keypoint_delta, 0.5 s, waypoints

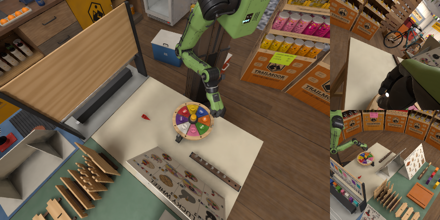R 226 761 371, -5 99 -12, 32 -10 -94, 5, tips 16 38 124, 23 57 125, 6 58 124, -11 43 56. Base. Camera 849, -6 89 46, 100 6 0

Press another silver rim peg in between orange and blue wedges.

R494504513501500498498502507t499504499i500498500m501496499r501500501 B500500500
